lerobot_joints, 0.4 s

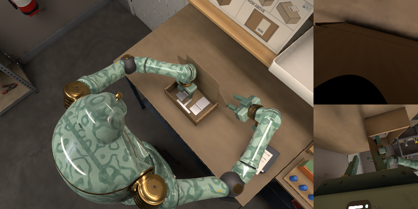R joints 70 35 -47 68 141 -99 143, 585 -159 156, -2 82 -57, -100 -2 2, 44. L joints 69 15 -68 83 103 -123 103, 504 58 15, -2 0 -100, 0 -100 0, 61. Torso joints 308. Base. Camera 161 -331 1225, 14 34 -93, 76 -64 -12
{"right_j1.pos": 69.6, "right_j2.pos": 35.3, "right_j3.pos": -47.1, "right_j4.pos": 68.0, "right_j5.pos": 140.7, "right_j6.pos": -99.1, "right_j7.pos": 142.7, "right_grip.pos": 40, "left_j1.pos": 68.7, "left_j2.pos": 15.1, "left_j3.pos": -68.2, "left_j4.pos": 83.4, "left_j5.pos": 103.4, "left_j6.pos": -122.7, "left_j7.pos": 103.3, "left_grip.pos": 56, "t1.pos": 308.4, "forward.pos": 0.0, "left.pos": 0.0, "turn_left.pos": 0.0}

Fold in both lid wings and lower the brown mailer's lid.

{"right_j1.pos": 65.3, "right_j2.pos": 34.6, "right_j3.pos": -45.5, "right_j4.pos": 75.8, "right_j5.pos": 143.3, "right_j6.pos": -94.6, "right_j7.pos": 142.3, "right_grip.pos": 41, "left_j1.pos": 68.1, "left_j2.pos": 15.0, "left_j3.pos": -68.1, "left_j4.pos": 82.9, "left_j5.pos": 102.6, "left_j6.pos": -122.1, "left_j7.pos": 102.4, "left_grip.pos": 56, "t1.pos": 307.9, "forward.pos": 0.0, "left.pos": 0.1, "turn_left.pos": 0.0}
